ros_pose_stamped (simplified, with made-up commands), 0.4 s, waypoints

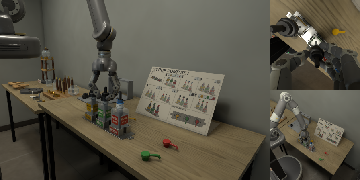R 414 -109 155, 0 0 -100, 82 -57 0, 40, tips 0 -28 175, 30 21 176, 0 35 179, -30 20 176. Base. Camera 88 -882 381, 52 82 -23, 85 -53 3
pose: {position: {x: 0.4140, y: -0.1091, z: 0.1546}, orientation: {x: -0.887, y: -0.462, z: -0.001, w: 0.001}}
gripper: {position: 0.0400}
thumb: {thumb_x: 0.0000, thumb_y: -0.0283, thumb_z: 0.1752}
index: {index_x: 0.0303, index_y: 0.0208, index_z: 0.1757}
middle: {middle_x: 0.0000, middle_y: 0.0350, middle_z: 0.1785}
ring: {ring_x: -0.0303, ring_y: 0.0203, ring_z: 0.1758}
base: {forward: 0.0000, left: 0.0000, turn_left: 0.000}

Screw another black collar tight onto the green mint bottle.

pose: {position: {x: 0.4173, y: -0.1064, z: 0.1548}, orientation: {x: -0.999, y: -0.046, z: -0.001, w: 0.000}}
gripper: {position: 0.0247}
thumb: {thumb_x: 0.0000, thumb_y: -0.0197, thumb_z: 0.1734}
index: {index_x: 0.0303, index_y: 0.0226, index_z: 0.1763}
middle: {middle_x: 0.0000, middle_y: 0.0188, middle_z: 0.1757}
ring: {ring_x: -0.0303, ring_y: 0.0215, ring_z: 0.1772}
